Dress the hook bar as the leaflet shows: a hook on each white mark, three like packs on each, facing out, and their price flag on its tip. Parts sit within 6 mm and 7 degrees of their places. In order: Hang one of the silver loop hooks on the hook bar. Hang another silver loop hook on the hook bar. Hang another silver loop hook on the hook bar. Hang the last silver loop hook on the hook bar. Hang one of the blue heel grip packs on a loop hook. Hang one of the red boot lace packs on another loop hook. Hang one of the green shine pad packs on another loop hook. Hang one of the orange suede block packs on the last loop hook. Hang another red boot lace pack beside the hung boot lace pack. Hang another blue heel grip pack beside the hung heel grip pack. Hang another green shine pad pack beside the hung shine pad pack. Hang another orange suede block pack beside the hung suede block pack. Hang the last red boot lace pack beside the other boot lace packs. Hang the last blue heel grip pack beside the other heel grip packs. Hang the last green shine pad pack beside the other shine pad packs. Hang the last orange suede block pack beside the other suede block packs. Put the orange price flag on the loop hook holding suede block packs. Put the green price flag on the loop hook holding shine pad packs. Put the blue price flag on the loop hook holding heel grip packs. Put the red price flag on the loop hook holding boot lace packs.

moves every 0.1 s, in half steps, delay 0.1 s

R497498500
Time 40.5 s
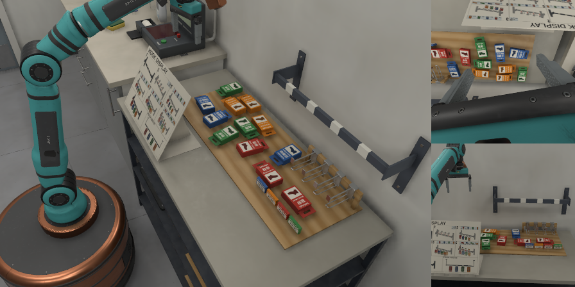C543 R479651545500600500431500572110

R484498499500506500500
R466500498499518501500
R428504492497538500500
R389508490496560502500
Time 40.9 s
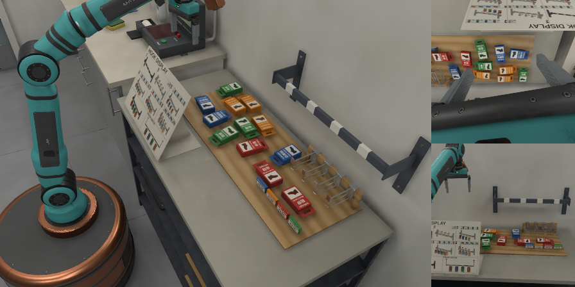C543 R476652545499600499436500577110

R356512485497576500500
R339514484496584500500
R335516482496588498500
R336518481496588499500
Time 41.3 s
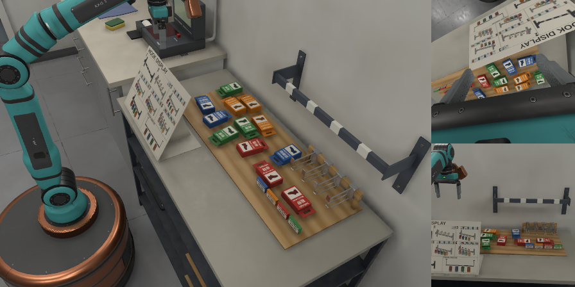C543 R452655542498600497476502597110

R337520480500588498500
R337522478502586496500
R348522479502580496500
R364518482503570497500
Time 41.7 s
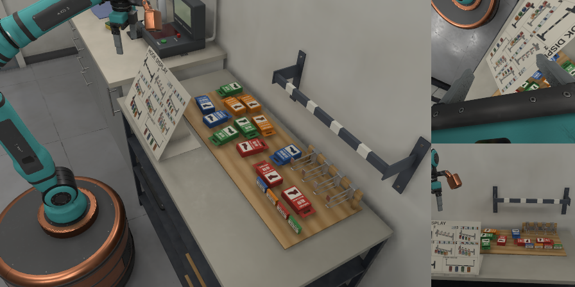C543 R424659539499600498529502596110

R399514486504554499500
R431510487503538501500
R461506493501520502500
R482502495501508502500
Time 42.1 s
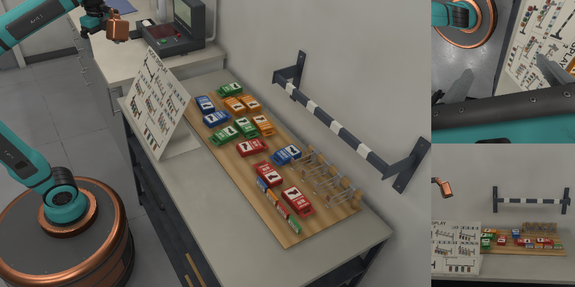C543 R407661537501600500558500582110

hold
hold
R499498498500500500500
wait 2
E491509
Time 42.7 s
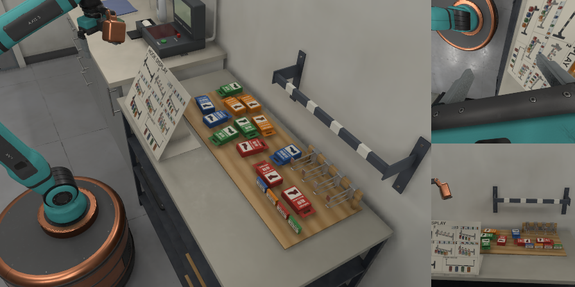C543 R406662536500600500559500580110

E468532
E435566
E401600
E376626
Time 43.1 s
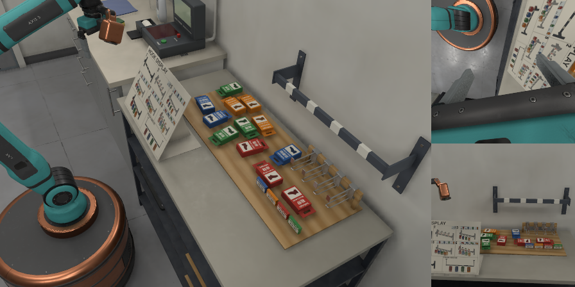C543 R406662536500600500559500580110

E363639
E365637
E382620
E412590
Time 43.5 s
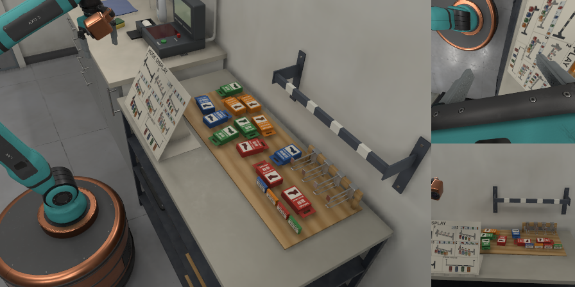C543 R406662536500600500559500580110

E448554
hold
hold
hold
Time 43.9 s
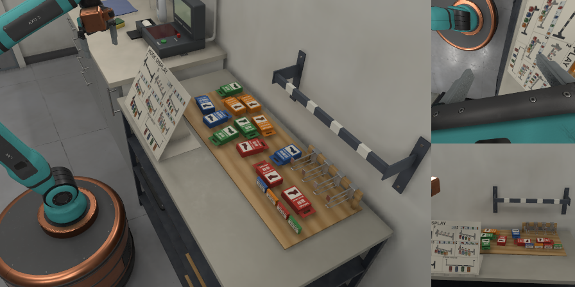C543 R406662536500600500559500581110

hold
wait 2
E500497
E500483
E500459
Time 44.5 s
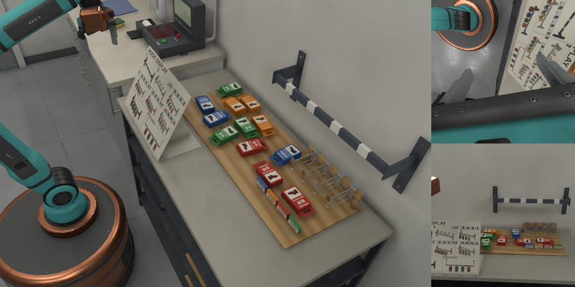C543 R406662536500600500559500581110

E500429
E517416
E565437
E614465
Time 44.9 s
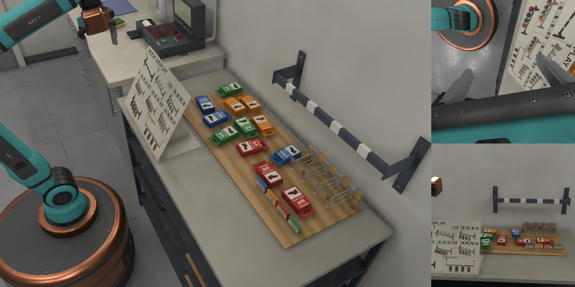C543 R406662536500600500559500581110

E651487
E667496
E669499
E661499
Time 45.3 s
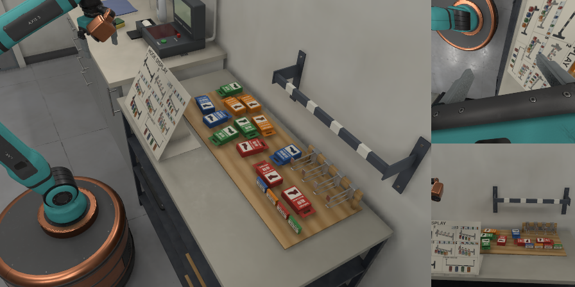C543 R406662536500600500559500581110

E645500
E623500
E594500
E561500
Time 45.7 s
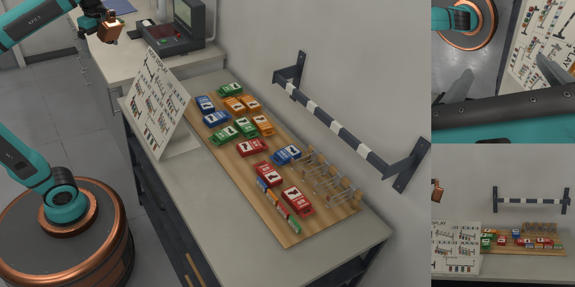C543 R406662536500600500559500581110

hold
hold
hold
hold
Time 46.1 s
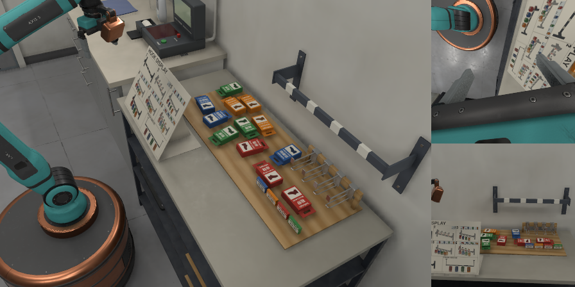C543 R406662536500600500559500581110

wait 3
B502495500
B508484500
R502498499 B515469500
B520458500
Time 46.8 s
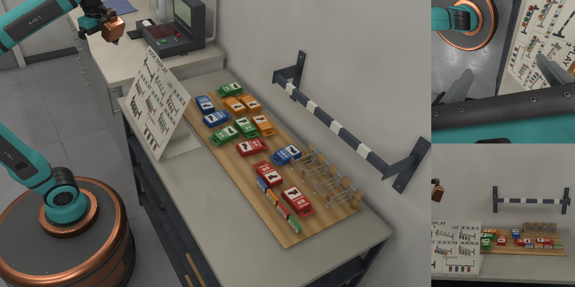C543 R407662536500600500559500581110

B522453500
B521456500
B517465500
B510479500
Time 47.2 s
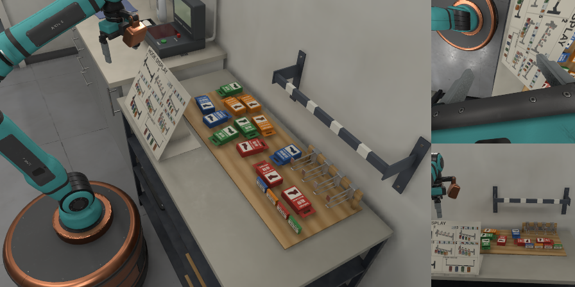C543 R427662528500600500559500581110

hold
hold
hold
hold
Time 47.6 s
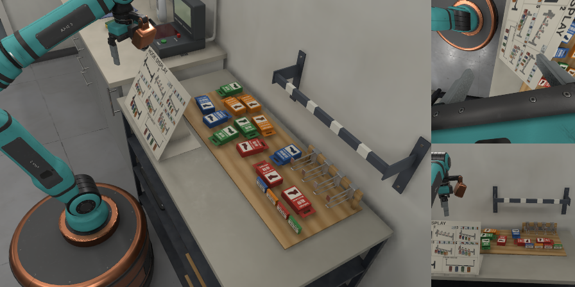C543 R432661526500600500559500581110

hold
hold
hold
R516506495499496498460
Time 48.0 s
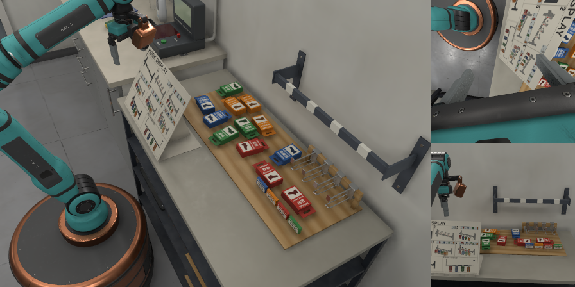C543 R432662526500600500559500581110

R538514492499490498460
R578530485496482498473
R612544478495474496500
R636556470494468494500
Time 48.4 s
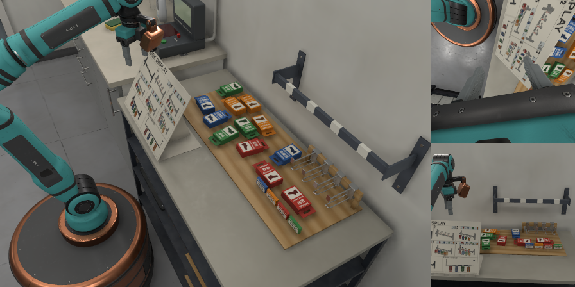C543 R440665525501600499553500584068

R647560465496464493500
R648564464497462495500
R648568462499460494500
R646572462500460494500
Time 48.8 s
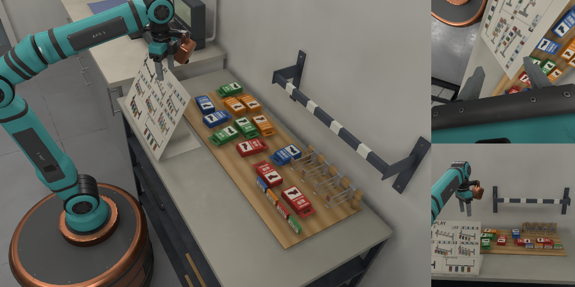C543 R466676520503600497534501594068

R643576462502460493500
R641580463504460493500
R638584465505460493500
R634586464507460493500
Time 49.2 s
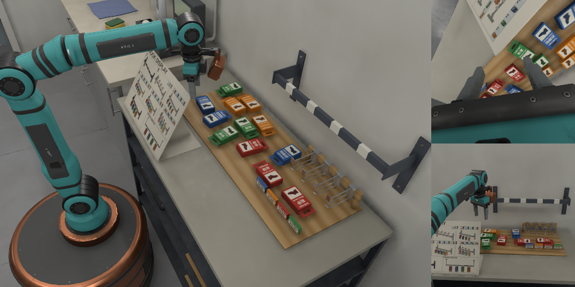C543 R491689513506600501510499599068

R632590464507460491500
R632594465508460490500
R630596467509460488500
R628600468508462487500
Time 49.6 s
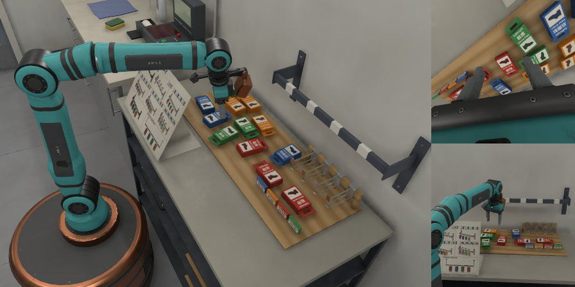C543 R514706507509599507486494599068

R627602470509466483500
R626602471511468480500
R626602470511470476500
R629598471510474472500
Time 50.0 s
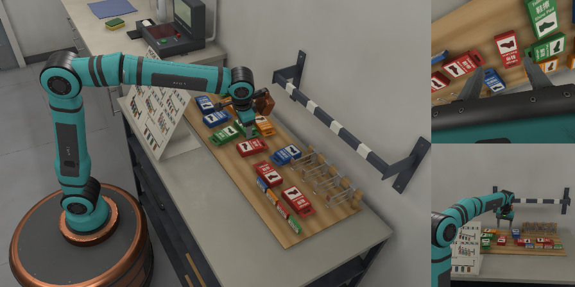C543 R537724502516598516464491593068

R629592471507476468500
R622576475504480467500
R607558478502484470500
R581536486499488477500
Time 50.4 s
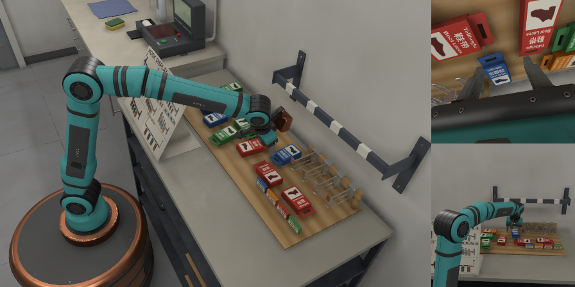C543 R559740497529593523450494586068

R555520493499492483500
R529506499
hold
hold
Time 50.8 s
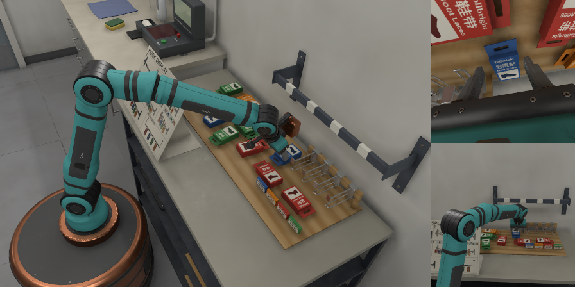C543 R569744496536590524446499584068

hold
R498498499
hold
R496496500
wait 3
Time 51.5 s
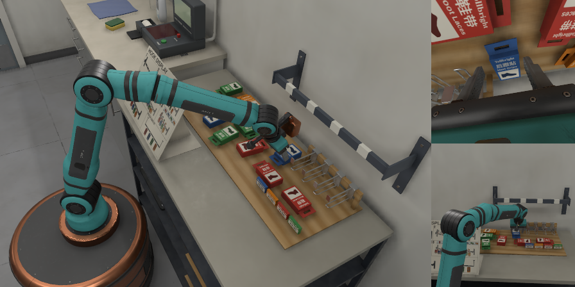C543 R569744496537590524446500584068

hold
R505516508
R512534515498500499500
R517546518
R516542515
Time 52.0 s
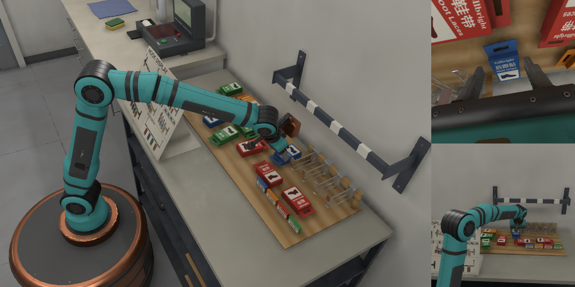C543 R570746497537590524446500584068

R511526509
R505512503
R500502500
hold
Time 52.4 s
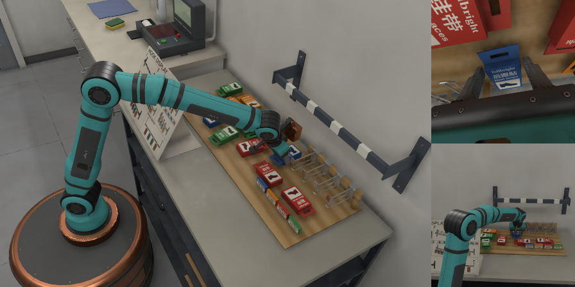C543 R572752499537590523446500584068

R497498501500500500491
hold
hold
R498496499500500500491
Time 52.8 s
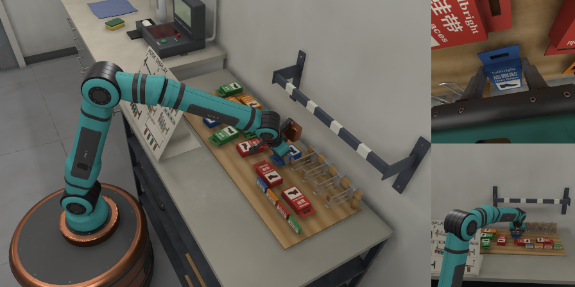C543 R572753499537590523446500584060

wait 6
R497496501
hold
hold
R497484501500500500492
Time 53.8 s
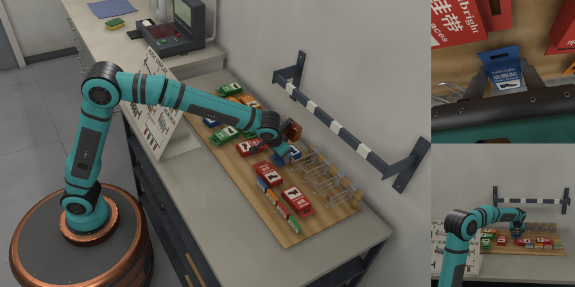C543 R572753499537590523446500584056

R497470501
R491452499
R483442494
R460442477495498497500
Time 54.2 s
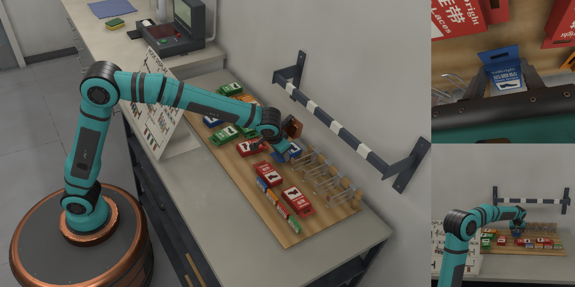C543 R572748499537590523446500584056

R433450460489496495500
R402466442483494494500
R383478431482494495500
R372486429485496497500
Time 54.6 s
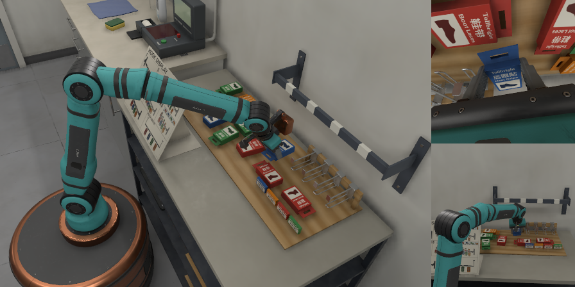C543 R560740491539590518444507582056

R368492431489498498500
R367498439498502499500
R371506444507508500500
R390518458515514503500
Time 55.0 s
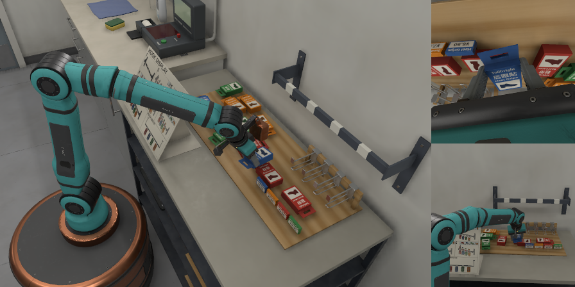C543 R537739480540590515443512582056

R415530472518518505500
R450534489516514508500
R476532497510508506500
hold
